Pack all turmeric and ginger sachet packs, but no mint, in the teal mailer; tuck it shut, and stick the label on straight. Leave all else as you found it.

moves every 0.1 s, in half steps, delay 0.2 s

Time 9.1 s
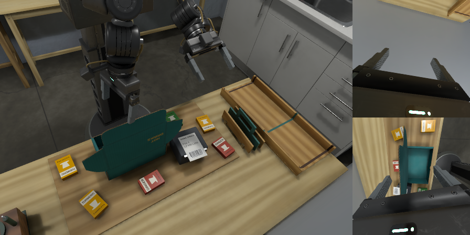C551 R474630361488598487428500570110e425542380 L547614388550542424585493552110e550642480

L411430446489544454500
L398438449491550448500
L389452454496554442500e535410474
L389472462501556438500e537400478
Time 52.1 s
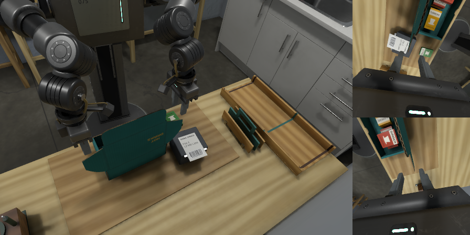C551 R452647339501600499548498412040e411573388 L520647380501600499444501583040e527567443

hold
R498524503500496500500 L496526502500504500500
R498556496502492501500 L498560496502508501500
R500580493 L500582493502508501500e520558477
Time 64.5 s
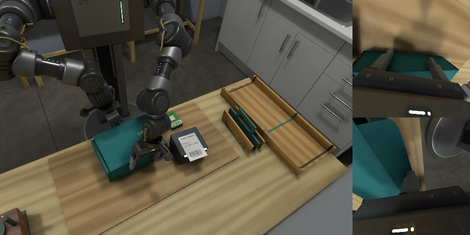C551 R462696394520598508447504585000e396601375 L491703356480597486418475448090e513612426

R513448480488502493500
R513450480489502494500
R514454478490500493500
R514472475492500494500
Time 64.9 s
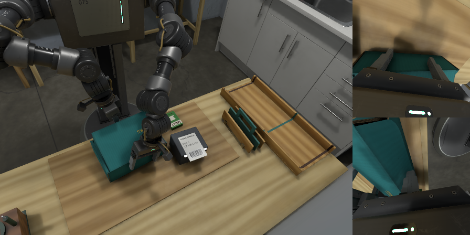C551 R464687391524597500448513584000e394593375 L491703356480597486418475448090e513612426

R512490474494500495500
R509500482494500498500
R504502488
R500510497
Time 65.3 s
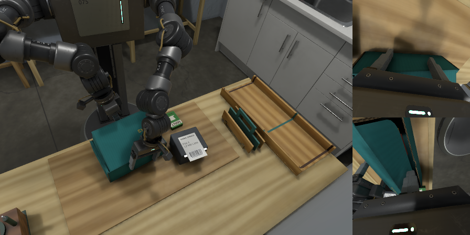C551 R466683387527596496448518584000e393590376 L491703356480597486418475448090e513612426

R496520502
R495528504
R495530504
R494530505
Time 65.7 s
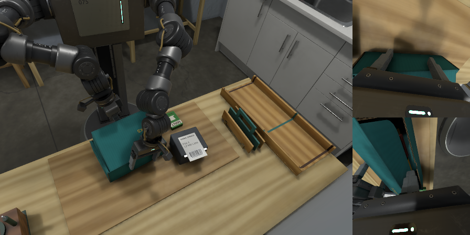C551 R466685388527596495448519583000e394591376 L491703356480597486418475448090e513612426

R494528505e504514498
R496518502
R496508502
R489500514
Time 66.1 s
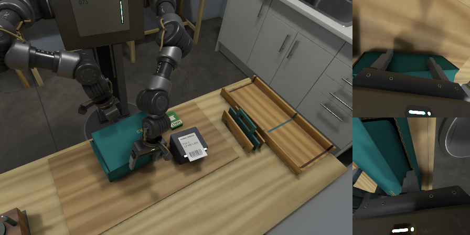C551 R465691389528596495448519583000e394595375 L491703356480597486418475448090e513612426

R481494526
R484468525
R491438516
R498412506
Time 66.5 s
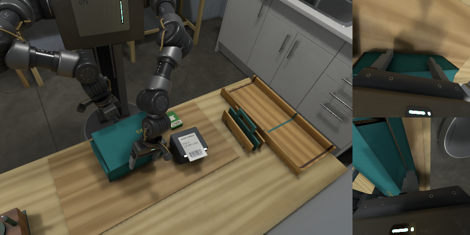C551 R462691392527596495448519583000e394595375 L491703356479597486418475449090e513612426

R499410502502500501500e482430517
R508430486506500505500e491446516
R521460468512500507500e506476509
R535488454516500509500e522502504
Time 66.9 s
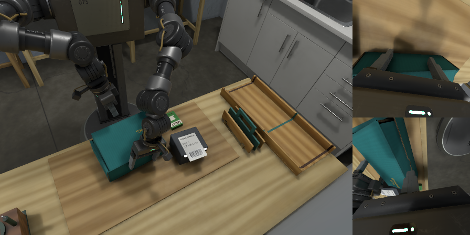C551 R462675393527596495448519583000e391585377 L491703356479597486418475449090e513612426

R538506449517500510500e536514502
R537514448517500510500e545518504
R533514452516500509500
R521508468
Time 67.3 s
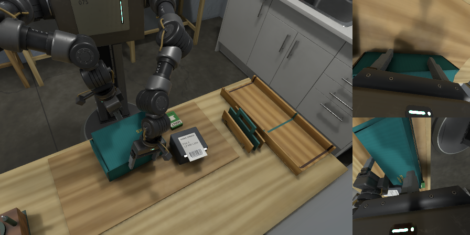C551 R468673385521598505447507585000e394583379 L491703356479597487418475449090e513612426

R510504487
hold
hold
R491518506500496500500 L507474490501494498500
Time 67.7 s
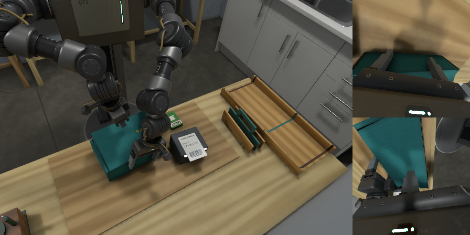C551 R472675379518598510447500585000e401585379 L491703356479597487417475449090e513612426

R482538511500492500500 L515446486500492500500
R477554518500492500500 L526414492500496503500
R480556520 L536406512501508506493
R487558518500498500500 L563428542501524508500
